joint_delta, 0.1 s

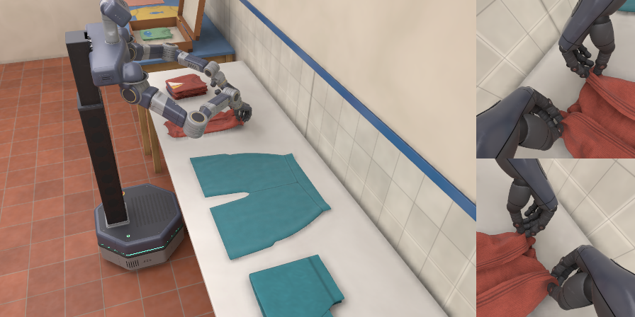R joints 37 70 -87 76 69 -49 7, 601 -105 49, -2 7 -100, 84 55 2, 0, tips 16 42 122, 20 58 125, 4 57 124, -13 53 122, -28 55 110. L joints 24 72 -89 74 58 -50 31, 602 21 48, -2 -7 -100, -89 46 -2, 0, tips 16 -44 122, 22 -57 125, 4 -51 124, -13 -50 122, -27 -52 109. Torso joints 542. Base. Camera -24 -1840 1226, 26 74 -62, 95 -33 1

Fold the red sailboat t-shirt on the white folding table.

R491492500481501509487499t500510496i500491497m500497499r500500500l500500500 L492492500480501511489501t501490496i499510496m500499499r500500500l500500500 B500500500
